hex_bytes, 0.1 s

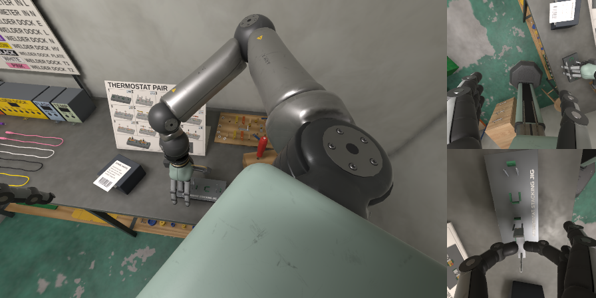R -133 603 312, -1 100 2, -15 1 -99, 7, tips 0 -14 129, 23 77 145, 0 10 131, -23 78 145. L -334 272 55, 0 100 0, 62 0 79, 126, tips 0 76 145, 23 -74 147, 0 -74 147, -23 -74 147. Base. Head -52 52. Camera 675, 0 79 61, 100 0 0

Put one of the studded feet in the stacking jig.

8008008128018097F0FFF8008008008008008008008008008008008008008067FF800800800000800800800800800800800800800800800800800800800800800
